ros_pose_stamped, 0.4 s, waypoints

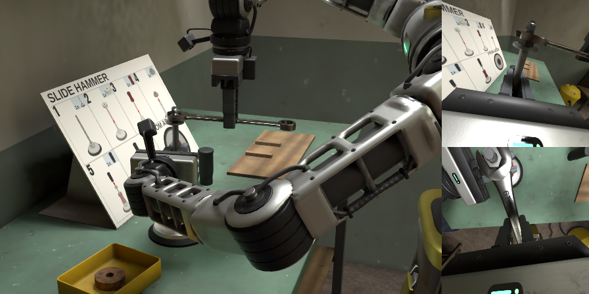R 397 -15 236, 0 0 -100, 5 -100 0, 19. L 500 -22 167, 7 -100 -2, -100 -7 -1, 12. Base. Camera 176 963 546, 22 -91 -34, -97 -24 -1
right_pose: {position: {x: 0.3973, y: -0.0147, z: 0.2356}, orientation: {x: 1.000, y: 0.024, z: 0.001, w: 0.002}}
right_gripper: {position: 0.0193}
left_pose: {position: {x: 0.5003, y: -0.0220, z: 0.1670}, orientation: {x: 0.520, y: -0.487, z: 0.515, w: 0.477}}
left_gripper: {position: 0.0116}
base: {forward: 0.0000, left: 0.0000, turn_left: 0.000}

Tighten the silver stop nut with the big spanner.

right_pose: {position: {x: 0.3939, y: -0.0204, z: 0.2353}, orientation: {x: 0.999, y: 0.043, z: 0.002, w: 0.000}}
right_gripper: {position: 0.0093}
left_pose: {position: {x: 0.5005, y: -0.0216, z: 0.1464}, orientation: {x: 0.528, y: -0.490, z: 0.510, w: 0.470}}
left_gripper: {position: 0.0003}
base: {forward: 0.0001, left: 0.0000, turn_left: 0.000}
